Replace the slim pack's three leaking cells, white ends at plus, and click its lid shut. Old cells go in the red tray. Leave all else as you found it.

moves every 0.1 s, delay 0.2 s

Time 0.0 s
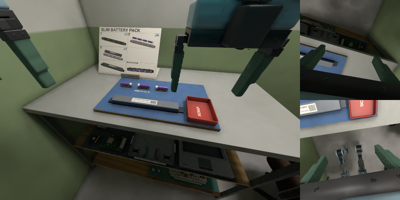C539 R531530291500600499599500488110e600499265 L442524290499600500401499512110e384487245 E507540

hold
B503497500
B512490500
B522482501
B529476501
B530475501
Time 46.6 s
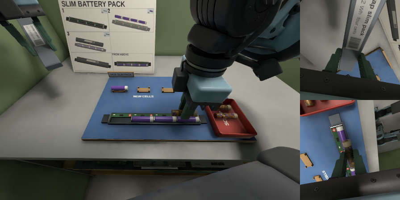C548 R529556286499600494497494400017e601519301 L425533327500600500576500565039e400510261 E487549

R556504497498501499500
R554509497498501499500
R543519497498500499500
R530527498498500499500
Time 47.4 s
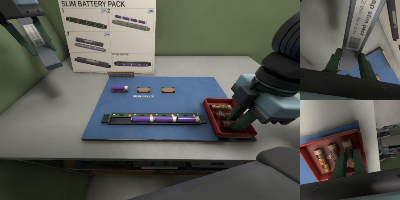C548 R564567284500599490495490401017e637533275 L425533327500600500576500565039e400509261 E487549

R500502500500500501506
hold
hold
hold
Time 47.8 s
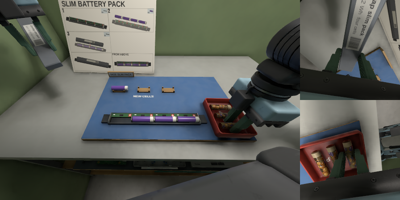C548 R564569284499599490496490401023e638533274 L425533327500600500576500565039e400509261 E487549

hold
hold
R500493500
R498484501
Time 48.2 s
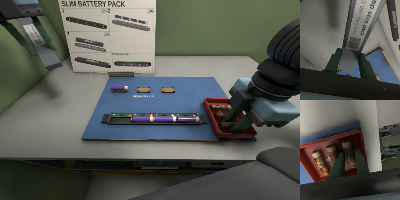C548 R564569284499599490496490401023e638533274 L425533327500600500576500565039e400509261 E487549

R488475506501500500500
R477472511
R463480516501500500500e465483535
R454490520501500499507e456485539
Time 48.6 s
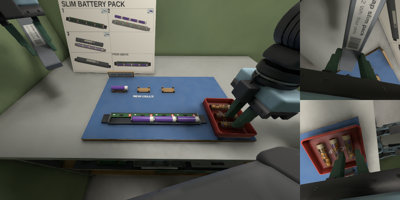C548 R560561285499600490496490401023e635531277 L425533327499600500576500565039e400510261 E487549

R450497522501499500500e454489536
R450499523502499500500
R450500523e453487525
R449500523502500501500e456484519
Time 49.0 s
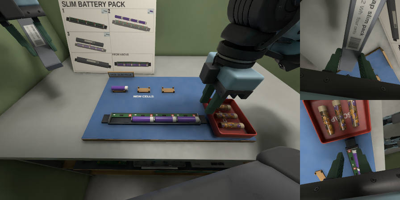C548 R541558294500600491496491400030e618525293 L425533327500600500576500565039e400510261 E487549

R449500523502499501500e453485516
R450499523503499501500
R450500523
R450501523502500500500
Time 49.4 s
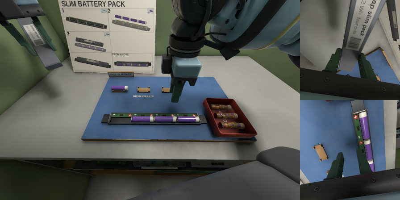C548 R519557303500600494497494400030e598519302 L425533327500600500576500565039e400510261 E487549

R450500523502499500500
R449500523502499501500
R449501523502499501500
R450502523
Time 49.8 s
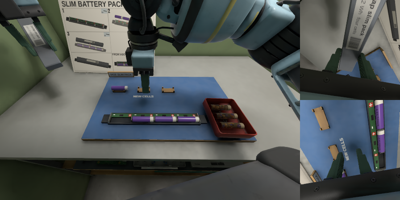C548 R498557313501600497498497400030e576518306 L425533327500600500576500565039e400510261 E487549

R454505521502500500500
R461509518
R475512513502499501500
R488512508
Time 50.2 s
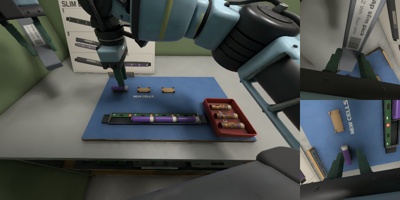C548 R477559322501600499498499400030e554518305 L425533327500600500576500565039e400510261 E487549

R496508504
hold
hold
hold
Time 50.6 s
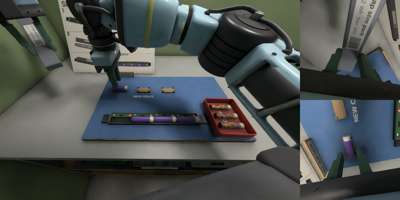C548 R472563324500600500499500400030e546520304 L425533327500600500576500565039e400510261 E487549

R503506501
R504512502500501500500
R503514501
R501512500
R500508500
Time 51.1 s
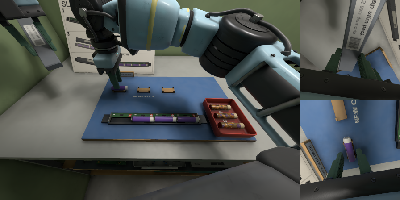C548 R473565325500600500499500400030e547521304 L425533327500600500576500565039e400510261 E487549

R500504500
R500502500
hold
hold
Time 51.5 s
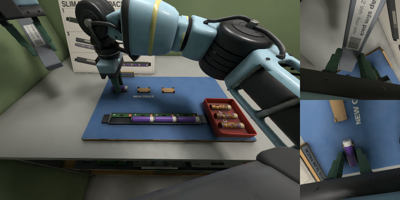C548 R473569325500600500498500400030e548523305 L425533327500600500576500565039e400510261 E487549

R500500500500500500479
hold
hold
hold
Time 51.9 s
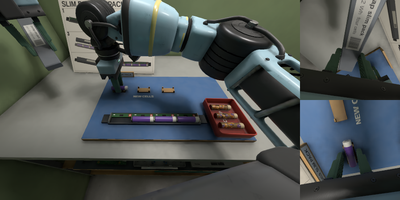C548 R473569325500600500498500400025e548523305 L425533327500600500576500565039e400510261 E487549

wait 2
R500493500
R501486498
R503479487
R505476475
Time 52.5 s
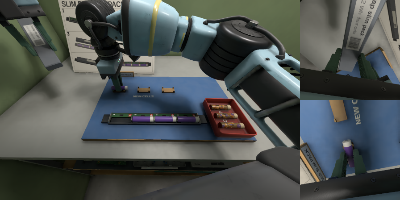C548 R473568325500600500498500400017e548523305 L425533327500600500576500565039e400510261 E487549

R508481463e512483499
R510491455e514487500
R510499451
R510502452499499500500
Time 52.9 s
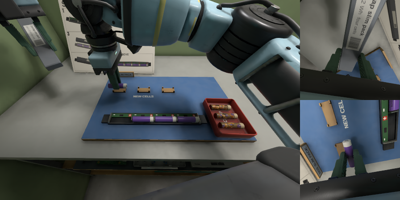C548 R475560315500600500498500400017e551517304 L425533327500600500576500565039e400510261 E487549

R509506456
R507509463
R505511477
R502511491500500500500
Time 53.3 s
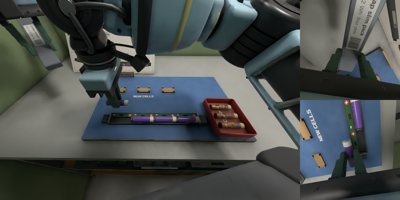C548 R479560295500600500499500400017e556515305 L425533327500600500576500565039e400510261 E487549

R500508498
R500503499
hold
hold
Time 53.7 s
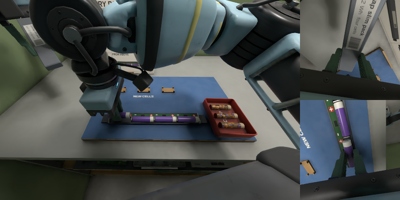C548 R481564289500600500499500400017e556517305 L425533327500600500576500565039e400509260 E487549

hold
R500502501
R500504501
R500505500
R500505500
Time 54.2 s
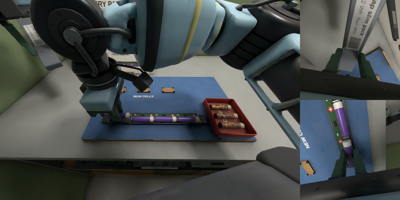C548 R481564289500600500499500400017e556517305 L425533327500600500576500565039e400510261 E487549

R500505500
R500506500
R500506500
R500505500
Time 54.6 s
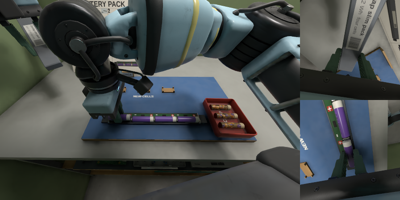C548 R481567289500600500499500400017e556518306 L425533327500600500576500565039e400510261 E487549

R500504500
R500503500500500500510
R501501500500500500507
hold
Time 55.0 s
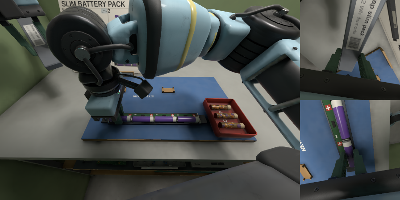C548 R481569289500600500499500400017e556519306 L425533327500600500576500565039e400510261 E487549

hold
hold
hold
R500493500 L508501497500498500500
R501484501 L517503493499496499500
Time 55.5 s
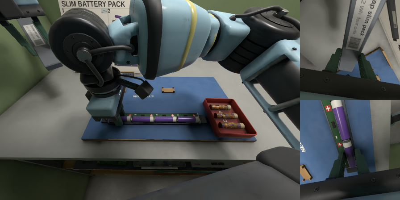C548 R481569289500600500499500400024e557519306 L425533327500600500576500565039e400510261 E487549

R509474504 L532506488498493498500
R520468509 L544508484497489496500
R533470514 L552509481496486495500e505501505
R542478518 L554509480495484495500e507500505
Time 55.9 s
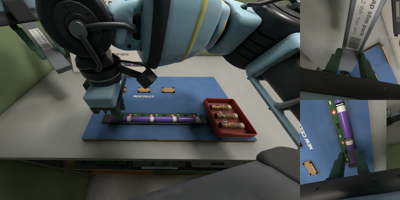C548 R484561290500600500499500400024e558517306 L435535323501600499571500571039e400510261 E487549

R546486520 L555509480495483494500e508501506
R547490521 L555510480495482493500e508504507
R547492521 L555509481496481493500e509503507
R547493521 L555509481497481493500e510501507
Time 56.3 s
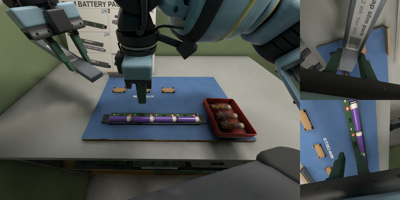C548 R501552298499600500499500400024e574514305 L457539315510599494552500586039e402511263 E487549

R548493521e545497487 L555509481497481493500e511500507
R548493521e544493483 L555509481497482493500e512500507
R548492521e540498483 L555509481498483493500e515499508
R548493521e536505485 L555509482499485493500e518497508
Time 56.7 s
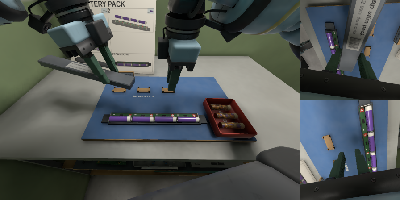C548 R522549307499600500499500400024e594515302 L480543306521598495526500597039e407512266 E487549

R548493521e533507485 L555509482499488495500e523495509
R547493521e529507485 L554510482500492497500
R543494519e525507486 L552513481500496498500
R538494516e520504487 L550515482
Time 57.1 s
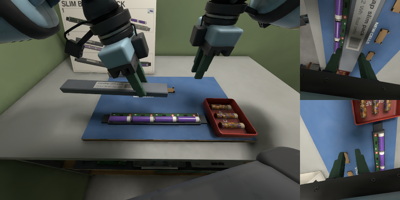C548 R542546317499600500499500400024e611516295 L504548298529596499506500600039e415510270 E487549

R527496512e512503492 L545520484
R517497508 L537524487
R507499504 L522522492
L509516496
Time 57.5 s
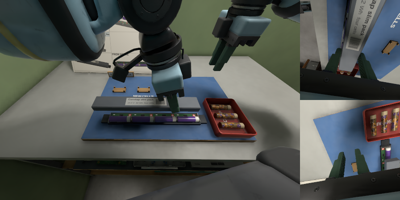C548 R556544323499600500499500400024e620518290 L524556291530595499503500600039e429510274 E487549

L501509499
hold
hold
hold
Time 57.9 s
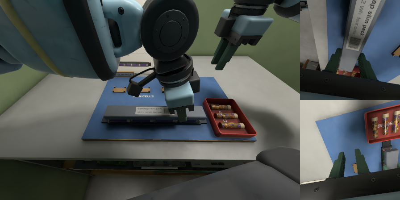C548 R557544324500600500499500400024e621519289 L528562289531595500503499600039e434512276 E487549

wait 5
L500502500500499500500
L500505500
L500506500
L500506500
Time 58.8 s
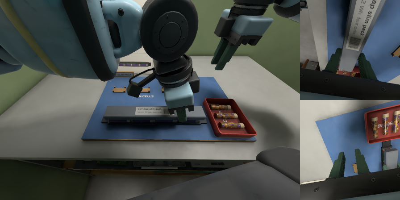C548 R557544324500600500499500400024e621519289 L528562289531595500503499600039e434512276 E487549

L500506500
L500506500
L500506500
L500506500
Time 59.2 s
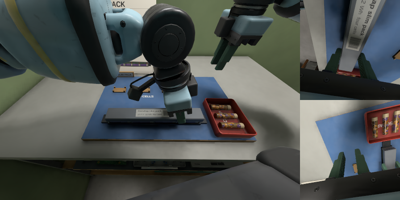C548 R557544324500600500499500400024e621519289 L528565289531595500503499600039e434514277 E487549

L500506500
L500504500
L500502500
hold
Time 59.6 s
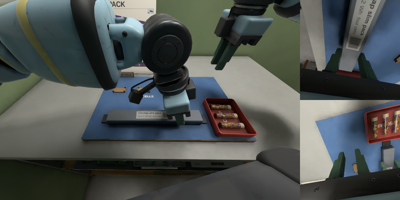C548 R557544324500600500499500400024e621519289 L528567289531595500503500600039e434515277 E487549

L500500500
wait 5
L500504500
L500509500
L500512500
L500514500500500501500
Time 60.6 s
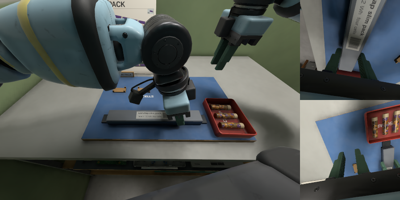C548 R557544324500600500499500400024e621519289 L528567289531595500503499600039e434515277 E487549

L500515500
L500513500
L500508500
L500503500
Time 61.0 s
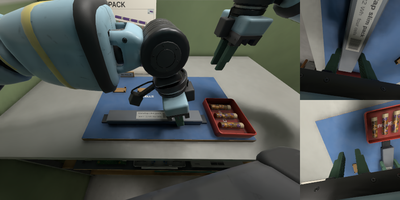C548 R557544324500600500499500400024e621519290 L528568290532595500502499600040e433516278 E487549

L500500500
L500498500
hold
L500498500
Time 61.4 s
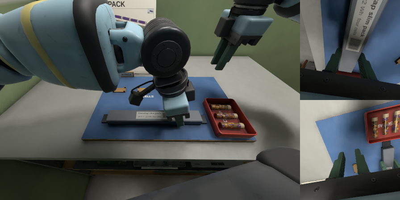C548 R557544324500600500499500400024e621519289 L528568289531595500502499600039e433516277 E487549

hold
hold
L500499500500500500515
hold
hold
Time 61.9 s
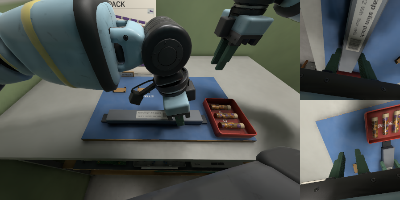C548 R557544324500600500499500400024e621519289 L528568289531595500503499600039e434516277 E487549

hold
L500500500
L500494500
L499487500
L496476500e496487495
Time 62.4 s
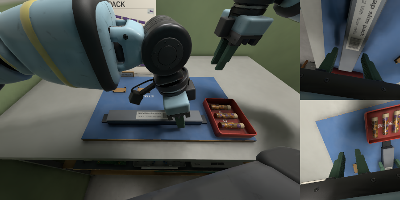C548 R557544324500600500499500400024e621519289 L528567289531595500503499600054e434516277 E487549

L490466500e494483493
L480463500e485484491
L471466500e475487489
L468471499
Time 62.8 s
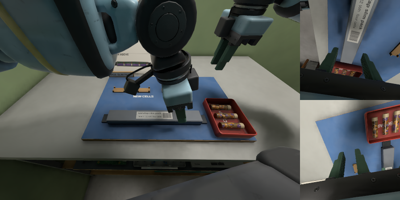C548 R557544324500600500499500400024e620519289 L526558289531595500502499600054e432511276 E487549

L472477499
L480485500
L488491500
L494496500
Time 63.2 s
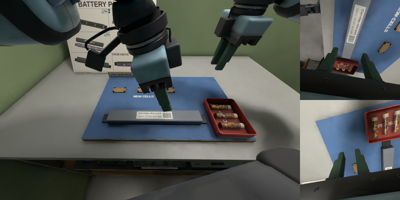C548 R557544324500600500499500400024e621519289 L514545289531595500502499600054e422507271 E487549

hold
hold
hold
hold
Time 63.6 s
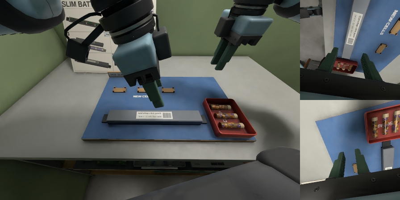C548 R557544324500600500499500400024e621519289 L510543289531595500502499600054e419507270 E487549

hold
L501500500
hold
hold
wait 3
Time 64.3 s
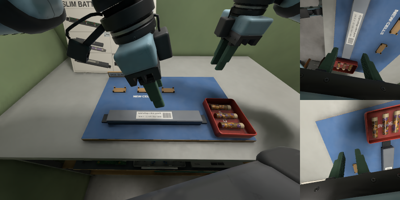C548 R557544324500600500499500400024e621519289 L510543289530595500502499600054e420507270 E487549

hold
hold
hold
hold
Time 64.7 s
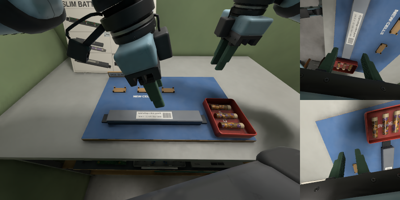C548 R557544324500600500499500400024e621519289 L510543289531595500502499600054e420507270 E487549

hold
hold
hold
hold
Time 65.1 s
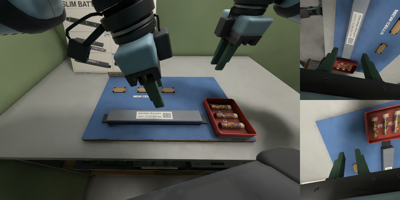C548 R557544324500600500499500400024e621519289 L510543289531595500502499600054e420507270 E487549

done
